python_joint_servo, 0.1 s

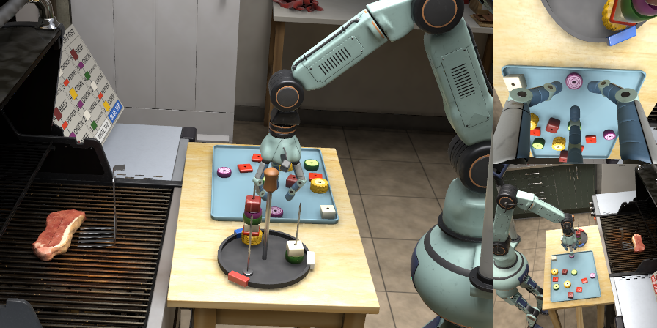R joints -20 13 112 -3 48 28, 399 148 1015, 0 0 -100, 100 -10 0, 46, tips 0 -31 146, 27 16 147, -27 16 147. Torso joints 281. Base. Camera 18 1499 1832, 28 -83 -47, -94 -35 6
arm.servo_j([-0.352, 0.222, 1.948, -0.057, 0.844, 0.483])
arm.gripper.move(0.046)
arm.move_thumb(0.000, -0.031, 0.146)
arm.move_index(0.027, 0.016, 0.147)
arm.move_middle(-0.027, 0.016, 0.147)
torso.move(0.281)
base.move(0.000, 0.000, 0.000)

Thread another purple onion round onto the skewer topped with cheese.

arm.servo_j([-0.350, 0.257, 1.975, -0.060, 0.783, 0.486])
arm.gripper.move(0.036)
arm.move_thumb(0.000, -0.029, 0.145)
arm.move_index(0.024, 0.014, 0.146)
arm.move_middle(-0.024, 0.014, 0.146)
